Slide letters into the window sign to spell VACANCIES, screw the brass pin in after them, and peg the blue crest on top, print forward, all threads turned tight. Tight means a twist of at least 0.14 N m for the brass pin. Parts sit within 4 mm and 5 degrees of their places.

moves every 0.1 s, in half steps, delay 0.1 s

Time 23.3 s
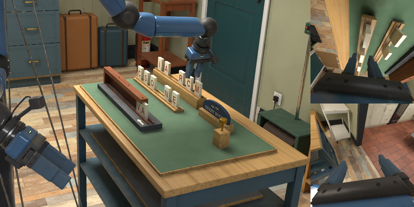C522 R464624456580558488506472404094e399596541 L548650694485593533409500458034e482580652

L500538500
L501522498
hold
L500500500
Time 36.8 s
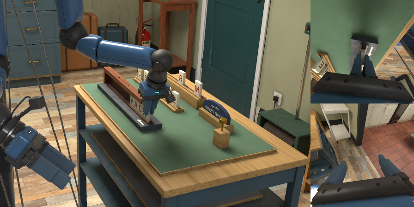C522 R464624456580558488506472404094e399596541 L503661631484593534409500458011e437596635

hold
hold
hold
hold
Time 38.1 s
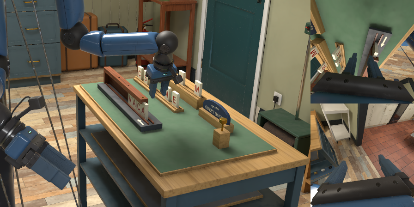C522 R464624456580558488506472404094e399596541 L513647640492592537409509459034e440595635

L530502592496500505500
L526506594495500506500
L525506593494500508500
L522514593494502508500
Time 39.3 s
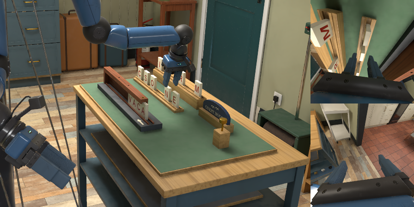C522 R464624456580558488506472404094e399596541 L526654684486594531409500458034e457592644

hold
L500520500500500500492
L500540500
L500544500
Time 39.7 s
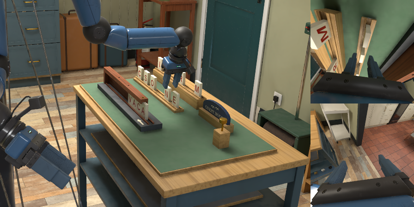C522 R464624456580558488506472404094e399596541 L526659684486594531409500458034e458592644

L500538500
L500522500
L500506500
hold
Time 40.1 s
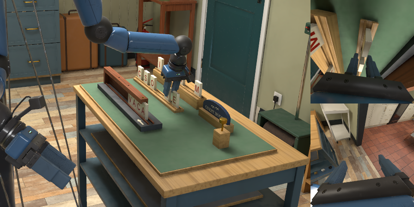C522 R464624456580558488506472404094e399596541 L526664684486594531409500458026e459592644

L500498500500500500474
hold
L500500500
hold
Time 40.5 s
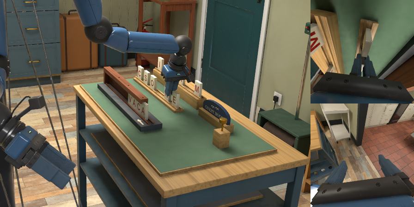C522 R464624456580558488506472404094e399596541 L526664684486594531409500458011e459592644

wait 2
L498470493
L493444484
L471450460
L453468438
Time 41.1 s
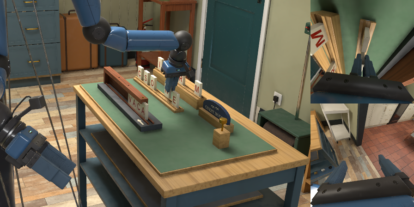C522 R464624456580558488506472404094e399596541 L524656681486594531409500458011e454593642

L458482419
L476488410
L492492406
L505494403
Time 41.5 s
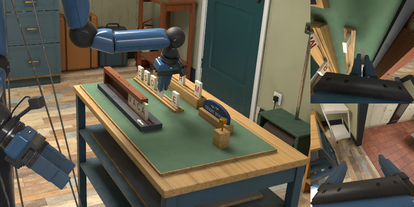C522 R463624456580558488506472404094e399596541 L517652663486594531409500458011e445595638

L507494403
L507492403
L503492402
L493496404
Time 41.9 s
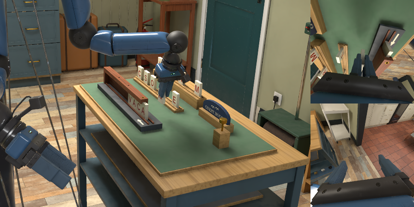C522 R464624456580558488506472404094e399596541 L518651641486594531409500458011e448594634

L469504415
L449514432
L450528457
L464534478
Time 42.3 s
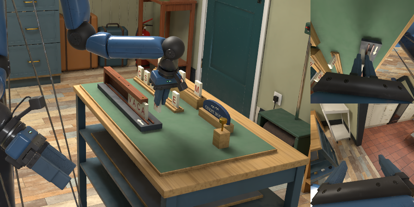C522 R464624456580558488506472404094e399596541 L512652625486594531409500459011e445595633

L481524492
hold
hold
hold
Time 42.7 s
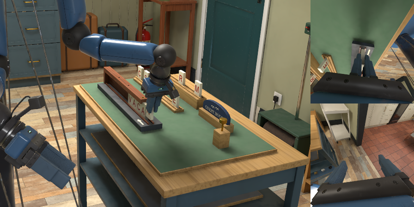C522 R464624456580558488506472404094e399596541 L507657622486594531409500458011e442595633

L500514500
L500524500
L500520500
L500512503
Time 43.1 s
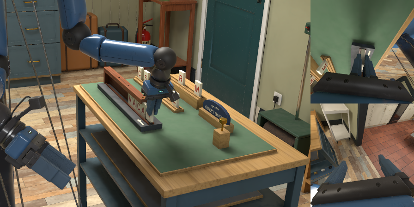C522 R464624456580558488506472404094e399596541 L507660622486594531409500458011e442595633

L498506509
L494502516
L489500520
L485500524
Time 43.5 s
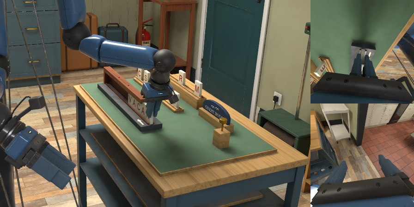C522 R464624456580558488506472404094e399596541 L506661624485594530409500458011e440595634

L482500534
L481500542500500500517
L487500528
hold
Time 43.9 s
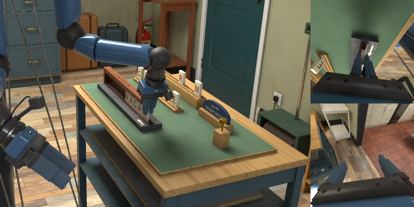C522 R464624456580558488506472404094e399596541 L503661631486594530409500458011e436596636

L502500501
hold
hold
hold
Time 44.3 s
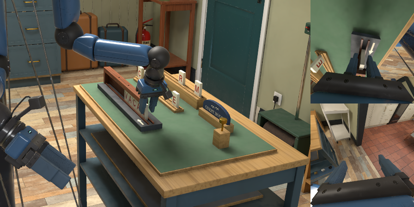C522 R464624456580558488506472404094e399596541 L503661632486594531409500458028e435596636

hold
L505468494501500498500
L515438494501500496506
L537434518503500490500
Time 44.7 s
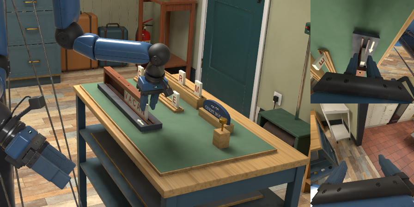C522 R464624456580558488506472404094e399596541 L504655632488594531409502458028e435596636

L554446547507500485500
L546466574507500488500
L525484593506500492500
L503496601
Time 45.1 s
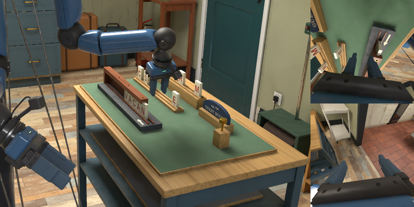C522 R464624456580558488506472404094e399596541 L513646647496594535410511459034e437596636

L487500604502500501500
L480502603500500503500
L479502602499500504500
L480502600499500504500
